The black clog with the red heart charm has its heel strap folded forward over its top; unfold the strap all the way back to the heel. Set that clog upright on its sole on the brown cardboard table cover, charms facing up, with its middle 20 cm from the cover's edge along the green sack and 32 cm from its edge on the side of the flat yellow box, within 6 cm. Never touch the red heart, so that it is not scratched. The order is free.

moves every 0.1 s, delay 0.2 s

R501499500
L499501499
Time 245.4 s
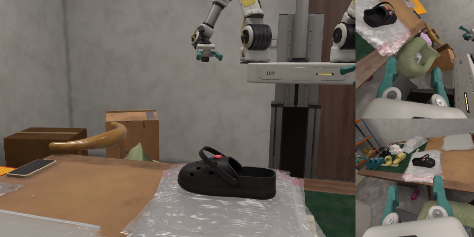C510 R534501591512534407401498486072e570417642 L634516520411544513493460591072e675425553

L495506496498501498500
R500500501 L487515489496502495500e498507491
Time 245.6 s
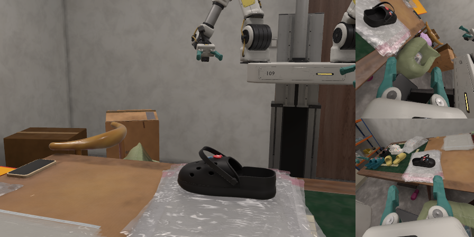C510 R534501591512535407401498486072e570416642 L634516520411544513493460591072e675425553

L475525481493503491500e498512485
L463532473490502489500e496518480
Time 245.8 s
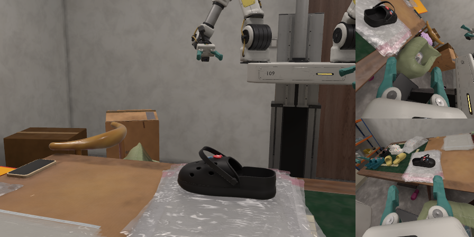C510 R534501591512535407401498486072e570416642 L632518519412546513493462592072e675426552

L450535466487501489500e493523477
L439532460485498490500e492528475
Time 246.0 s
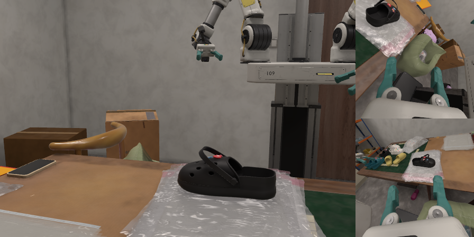C510 R534501591512534407401498486072e570417642 L629522516415550513493465593072e674428549

L428525457483494492500e491532474
L424515455483489494500e490534476
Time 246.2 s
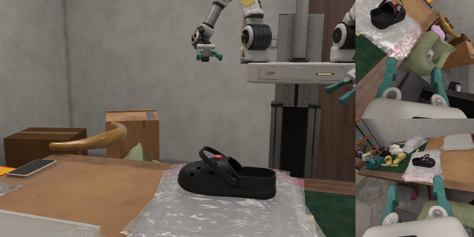C510 R534501591512535407401498486072e570417642 L616531507420559508492476597072e673433544

L424504456485484496500e490536478
L431493457488480498500e491537481
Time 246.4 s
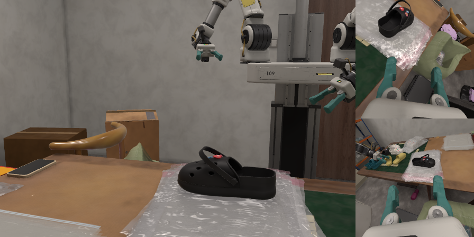C510 R534501591512535407401499486072e570417642 L601536498423563498487487598072e671440539

L443486458491477500500
L459483462495476501500
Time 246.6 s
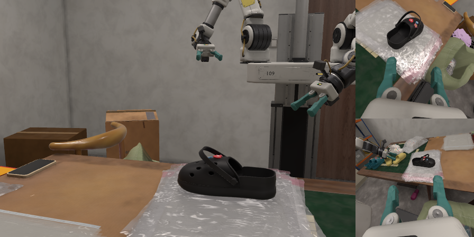C510 R534501591512535407401499486072e570417642 L585537489425565484476497597072e668447534

L474485467499477501500e498533489
L486488473501480500500e500530491
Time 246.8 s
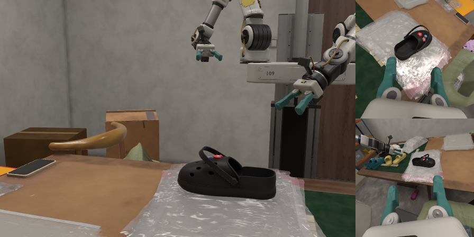C510 R533501591512535407401499486072e570417642 L574535481429563469462502592072e665454531

L494492480502484500500e500523494
L499494488501490500500e499513497
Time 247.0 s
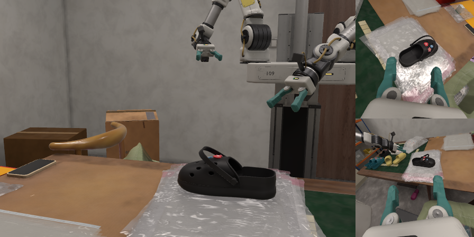C510 R533501591512535407401499486072e570417642 L569532475434563459448501586072e664459530

L500497495500495500500e500506499
L501498498
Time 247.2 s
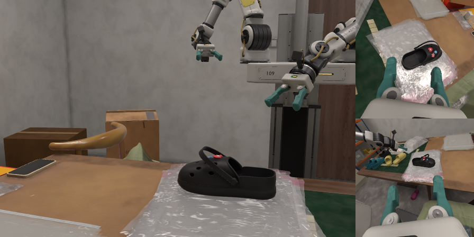C510 R534501591512535407401499486072e570417642 L568531472438564455442500581072e664464528

hold
hold
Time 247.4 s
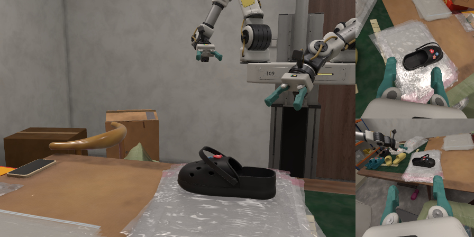C510 R534501591512535407401499486072e570417642 L568531471440564453438500579072e664465528

hold
hold
L502498501
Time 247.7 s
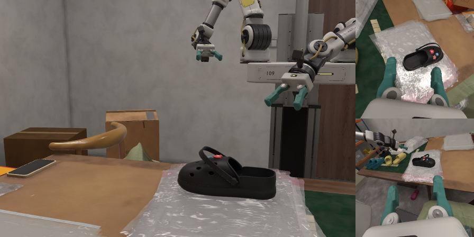C510 R534501591512535407401499486072e570417642 L568531471440564452438500579072e664465528

L502498502
hold
hold
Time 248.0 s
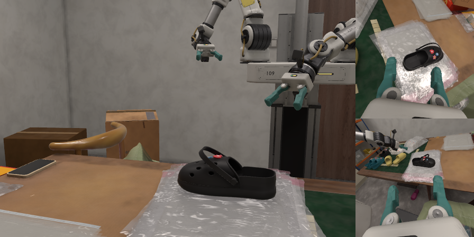C510 R534501591512535407401499486072e570417642 L568530471440564452438500579072e664465528

hold
R500498501
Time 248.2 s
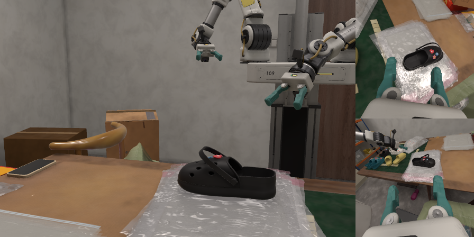C510 R534501591512535407401499486072e570417642 L568530471440564452438501579072e664465528

R495496501501501501500
R485492502504503502500
R474485501507505503500
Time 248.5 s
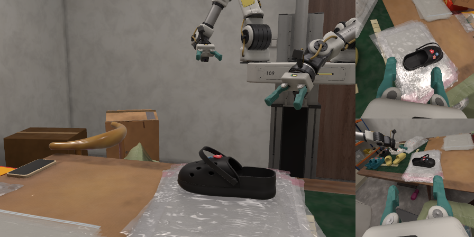C510 R533501591512535407401499486072e570416642 L568530471440564452438500579072e664465528

R463477499510507504500e512491473
R455468493511508505500e513492467
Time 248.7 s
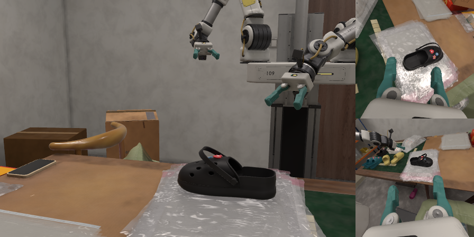C510 R529499591509538408401497489072e571416640 L568530471440564452438500579072e664465528

R451461484511509505500e512493458
R451455470511509505500e510495447
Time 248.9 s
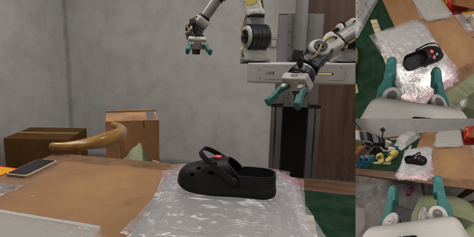C510 R521494591504545411400495493072e573414634 L568530471440564452438500579072e664465528

R455454453510509503500e508500440
R463463435509508500500e502507435 L502499500
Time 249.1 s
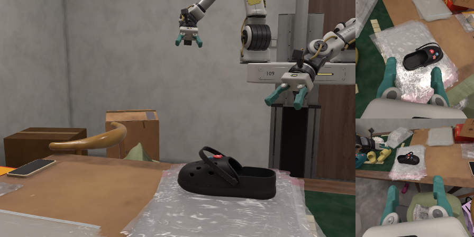C510 R510485587497553415400492499072e575412626 L568530471440564452438500579072e664465528

R473476416507505496500e496515432
R484497403505504490500
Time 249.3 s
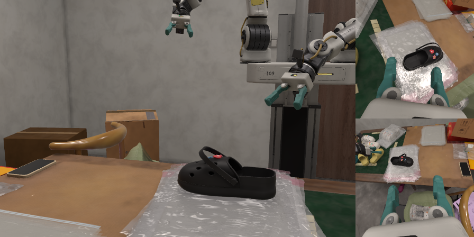C510 R502477576492559420400491504072e577412615 L568530471440564452438501579072e664465528

R496520396502503484500
R508541397500503478500
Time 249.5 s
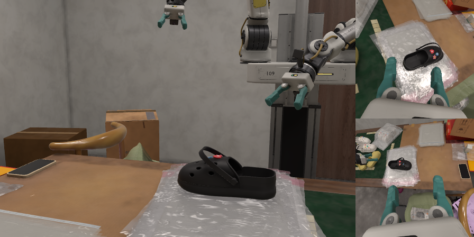C510 R496473558492564423400495506072e576415601 L569530471440564452438500579072e664465528

R518556405499503472500e474542452
R525563416498504468500e471545461
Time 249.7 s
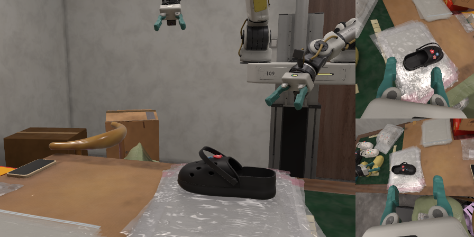C510 R496479537499566425401508508072e573421588 L569530471440564452438500579072e664465528

R529563430497505466500e472545470
R531559443496507466500e474544476
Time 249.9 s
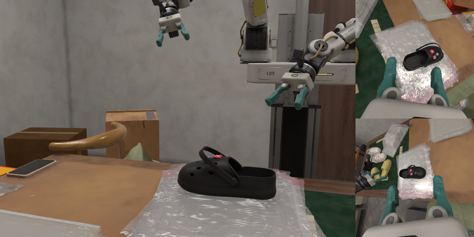C510 R500491518512565425405528509072e568429577 L569530471440564452438500579072e664465528

R528549456496507468500e477539484
R524538468497507472500e481534489
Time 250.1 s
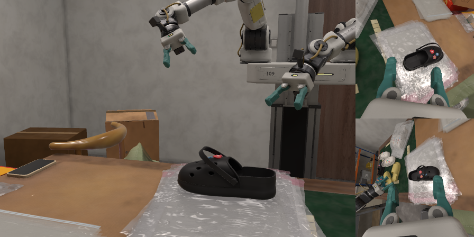C510 R505504504524559423414550512072e562438571 L569530471440564452438500579072e664465528

R518527478497506478500e485527493
R512516487498504485500
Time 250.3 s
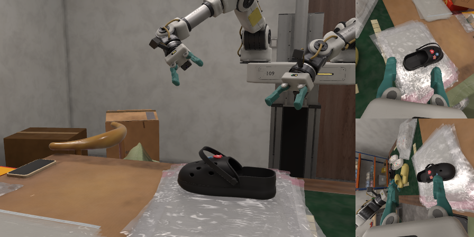C510 R511513495533551421428568514072e557446567 L569530471440564452438500579072e664465528

R506507494498502492500
R503502499
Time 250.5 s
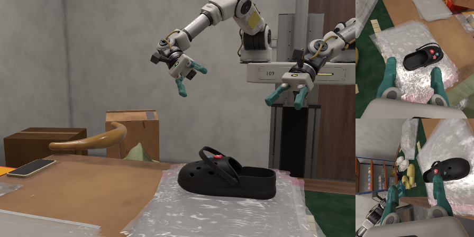C510 R513518492536546419437576515072e554452566 L569530471440564452438500579072e664465528

hold
hold
